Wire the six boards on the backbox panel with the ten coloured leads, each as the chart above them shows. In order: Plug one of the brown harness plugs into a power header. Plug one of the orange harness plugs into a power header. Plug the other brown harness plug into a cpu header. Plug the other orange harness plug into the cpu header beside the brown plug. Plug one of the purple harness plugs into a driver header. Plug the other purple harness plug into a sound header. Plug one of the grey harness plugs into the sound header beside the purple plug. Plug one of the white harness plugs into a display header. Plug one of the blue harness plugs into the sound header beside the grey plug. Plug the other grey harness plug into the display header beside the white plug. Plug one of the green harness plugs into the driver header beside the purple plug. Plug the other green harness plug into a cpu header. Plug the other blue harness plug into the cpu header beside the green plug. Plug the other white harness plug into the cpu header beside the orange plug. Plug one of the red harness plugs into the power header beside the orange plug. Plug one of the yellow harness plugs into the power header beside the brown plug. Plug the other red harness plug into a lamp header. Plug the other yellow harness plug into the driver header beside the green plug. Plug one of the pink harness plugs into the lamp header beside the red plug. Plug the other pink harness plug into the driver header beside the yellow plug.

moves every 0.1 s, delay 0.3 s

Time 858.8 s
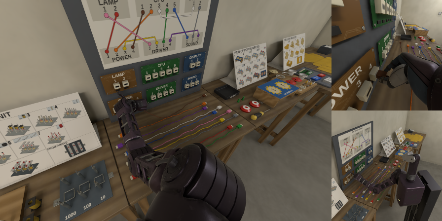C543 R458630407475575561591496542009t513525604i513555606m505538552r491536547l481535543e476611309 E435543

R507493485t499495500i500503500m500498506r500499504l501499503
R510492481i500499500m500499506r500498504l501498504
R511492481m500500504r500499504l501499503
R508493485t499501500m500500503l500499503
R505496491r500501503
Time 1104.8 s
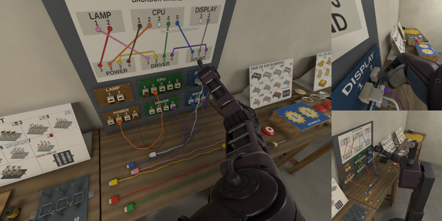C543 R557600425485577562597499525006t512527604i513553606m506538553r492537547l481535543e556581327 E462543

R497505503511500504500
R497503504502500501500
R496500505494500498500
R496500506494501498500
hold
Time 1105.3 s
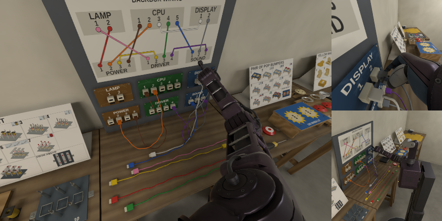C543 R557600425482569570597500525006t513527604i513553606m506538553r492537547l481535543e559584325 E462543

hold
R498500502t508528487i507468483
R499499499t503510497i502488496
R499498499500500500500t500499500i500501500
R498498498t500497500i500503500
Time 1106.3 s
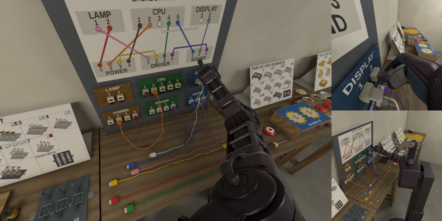C543 R558599422484574566597500524012t512523604i513557606m506538553r492536547l481535543e560582323 E462543

R505492484i500499500l500500502
R502496490t501500501m500500502r500500502l500500501
Rm500500501l500500501
Rm500500501l500500501
Rr500500502l500500501
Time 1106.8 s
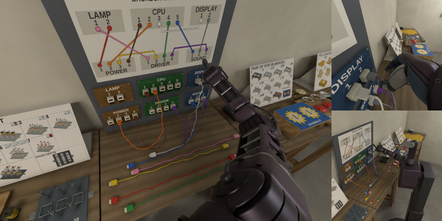C543 R561595414484574566597500524018t512518604i513561605m505537561r492534552l482533547e570580318 E462543

Rl500500501
Rm500499501l501499502
hold
R500498498499498498500m500500501
R501498496499495496500
R502498493498492494500
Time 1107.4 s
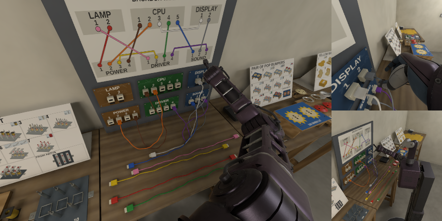C543 R561596414484574566597500524018t513518605i513561605m505537562r492534555l482533550e570580318 E462543

R503499490497489492500
R504497489497487489500
R504497488497486489500
R503498489497486489500
R502498489496485489500
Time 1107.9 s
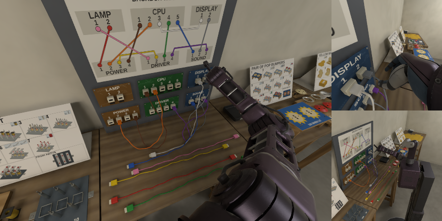C543 R562595410484578561592491537018t513518605i513561605m505537563r492534555l482532550e577576313 E462543

R502498489496485489500
R503498489497486489500
R503498489497486488500
R503498489497486488500
R503498489497486489500
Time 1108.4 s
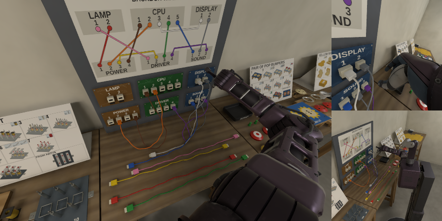C543 R564594405485585551576476561018t513518605i513561605m505537563r492534555l482532550e584574307 E462543

R503498488496486489500
R503498488496486489500e507500489
R502498489497486489500
R502499489497486489500
R502499489497486488500
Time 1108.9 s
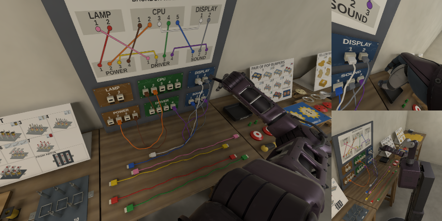C543 R566594399492590543551467580018t513518605i513561605m505537563r492534555l482532550e588576300 E462543

R503498489497486488500
R503498489496486489500
R502499489496486489500
R503499488497486489500
R505501483497488490500
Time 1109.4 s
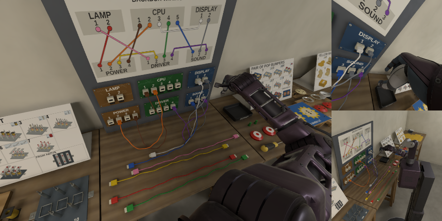C543 R569593393501593536521464591018t513518605i513561605m505537563r492534555l482532550e590577294 E462543

R508504480497491493500
R508505481498495496500
R506505485499497498500
R502503491500499499500e503501491
hold
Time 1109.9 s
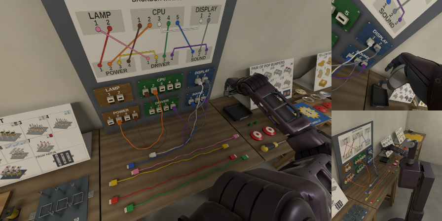C543 R573595384509594532495468595018t513518605i513561605m505537563r492534555l482532550e593579287 E462543

hold
hold
hold
hold
hold
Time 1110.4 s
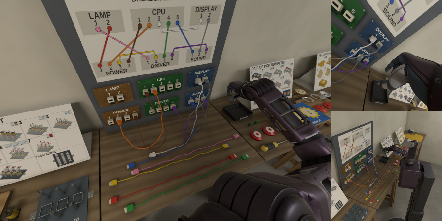C543 R574595381510594532493468595018t513518605i513561605m505537563r492534555l482532550e594579284 E462543

R498500501
hold
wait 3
Re496509502
Re491518504
Re488522505
